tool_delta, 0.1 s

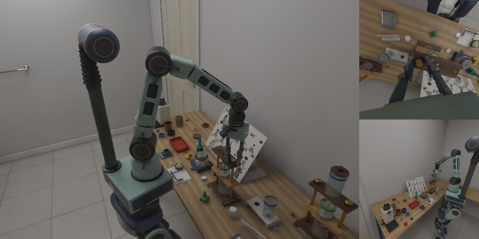R 212 689 883, 0 100 0, -82 0 57, 36. Base. Camera 1737, -2 47 88, 100 5 0

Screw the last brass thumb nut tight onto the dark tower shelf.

R500500499500500500502
